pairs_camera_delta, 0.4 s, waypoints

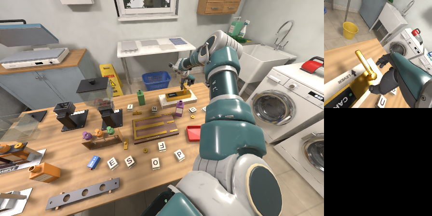R 183 -169 841, 1 69 72, 76 -48 44, 64, tips 15 7 125, 24 87 126, 6 86 125, -10 40 66, -21 39 60. Base. Head -41 47. Camera 644, 0 -68 -73

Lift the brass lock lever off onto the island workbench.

position x=+2 y=+22 z=+23 rotation rx=-0.1 ry=+0.1 rz=-0.1 grip=-34 thumb thumb_x=+0 thumb_y=+16 thumb_z=+0 index index_x=+0 index_y=-20 index_z=+0 middle middle_x=+0 middle_y=-20 middle_z=+0 ring ring_x=+0 ring_y=+0 ring_z=+0 little little_x=+1 little_y=+0 little_z=+0 | base forward=+0 left=+1 turn_left=+0.0
